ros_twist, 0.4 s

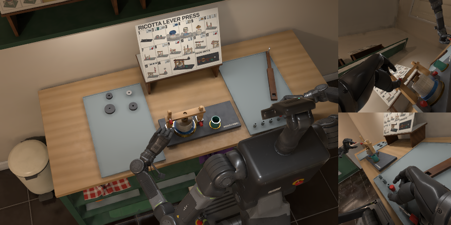R 316 -311 64, -41 71 -57, 87 50 0, 19, tips 15 23 125, 15 71 126, 6 43 74, -10 40 66, -22 40 59. L 359 280 168, 67 -65 -36, 2 50 -87, 16, tips 15 -25 124, 15 -69 126, 7 -44 74, -10 -40 66, -22 -39 59. Base. Camera -404 583 1708, 48 -19 -86, -35 -94 1

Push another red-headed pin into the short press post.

right_twist: {linear: {x: 0.000, y: 0.000, z: 0.000}, angular: {x: 0.00, y: 0.00, z: 0.00}}
right_gripper: {position: 0.010}
right_thumb: {thumb_x: 0.000, thumb_y: 0.013, thumb_z: 0.001}
right_index: {index_x: 0.000, index_y: -0.014, index_z: -0.001}
right_middle: {middle_x: 0.000, middle_y: 0.000, middle_z: 0.000}
right_ring: {ring_x: 0.000, ring_y: 0.000, ring_z: 0.000}
right_little: {little_x: 0.000, little_y: 0.000, little_z: 0.000}
left_twist: {linear: {x: 0.000, y: 0.000, z: 0.000}, angular: {x: 0.00, y: 0.00, z: 0.00}}
left_gripper: {position: 0.015}
left_thumb: {thumb_x: 0.000, thumb_y: 0.000, thumb_z: 0.000}
left_index: {index_x: 0.000, index_y: 0.000, index_z: 0.000}
left_middle: {middle_x: 0.000, middle_y: 0.000, middle_z: 0.000}
left_ring: {ring_x: 0.000, ring_y: 0.000, ring_z: 0.000}
left_little: {little_x: 0.000, little_y: 0.000, little_z: 0.000}
cmd_vel: {linear: {x: 0.000, y: 0.000}, angular: {z: 0.000}}
